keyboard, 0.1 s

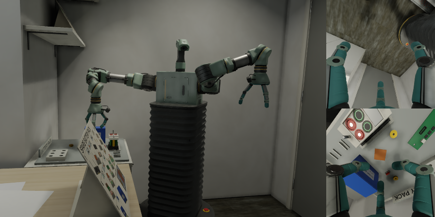R -392 342 1591, -1 100 0, -83 -1 -56, 56, tips 0 -35 137, 32 18 138, -31 18 138. L 471 136 1329, 0 100 0, -93 0 36, 142, tips 0 82 147, 71 -41 147, -71 -41 147. Base. Camera 470, 0 13 99, 100 -3 0

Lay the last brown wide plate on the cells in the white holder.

R> d1 f16 q4
